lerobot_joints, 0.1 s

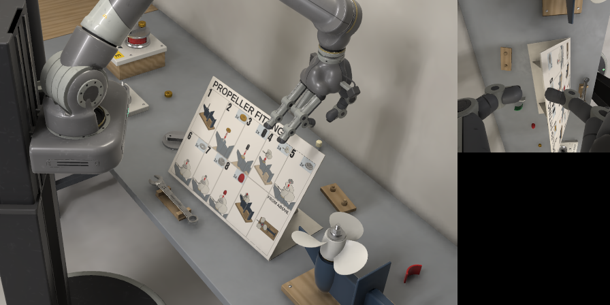R joints -42 41 -65 92 13 86 99, 626 -21 326, 0 0 -100, -90 -44 0, 33, tips 0 -29 158, 30 124 157, 0 27 160, -30 123 159. Torso joints 822. Base. Camera 318 -1370 1308, 6 78 -62, 100 -3 5
{"j1.pos": -42.2, "j2.pos": 40.7, "j3.pos": -65.3, "j4.pos": 92.1, "j5.pos": 13.1, "j6.pos": 86.0, "j7.pos": 98.8, "grip.pos": 21, "thumb_x.pos": 0.0, "thumb_y.pos": -29.1, "thumb_z.pos": 157.7, "index_x.pos": 30.3, "index_y.pos": 124.1, "index_z.pos": 157.0, "middle_x.pos": 0.0, "middle_y.pos": 26.8, "middle_z.pos": 160.3, "ring_x.pos": -30.3, "ring_y.pos": 122.8, "ring_z.pos": 158.7, "t1.pos": 822.4, "forward.pos": 0.0, "left.pos": 0.0, "turn_left.pos": 0.0}

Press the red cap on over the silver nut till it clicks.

{"j1.pos": -46.8, "j2.pos": 36.8, "j3.pos": -62.4, "j4.pos": 93.9, "j5.pos": 10.4, "j6.pos": 83.8, "j7.pos": 91.7, "grip.pos": 22, "thumb_x.pos": 0.0, "thumb_y.pos": -29.2, "thumb_z.pos": 157.8, "index_x.pos": 30.3, "index_y.pos": 123.7, "index_z.pos": 157.5, "middle_x.pos": 0.0, "middle_y.pos": 27.0, "middle_z.pos": 160.2, "ring_x.pos": -30.3, "ring_y.pos": 125.0, "ring_z.pos": 157.0, "t1.pos": 822.4, "forward.pos": -0.2, "left.pos": 0.0, "turn_left.pos": 0.0}
